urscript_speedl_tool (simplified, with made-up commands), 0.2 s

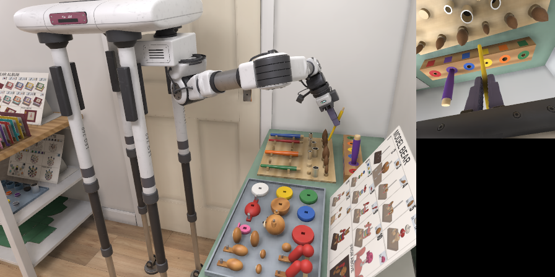R 450 459 1114, 45 88 -15, 33 0 95, 10. Base. Camera 615, -3 41 91, 100 6 0

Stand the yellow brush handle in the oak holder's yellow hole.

speedl(in_tool([-0.066, 0.008, 0.045, 0.00, -0.67, 0.03]), a=5)
rq_move(255)
set_base([0.000, 0.000, 0.00])
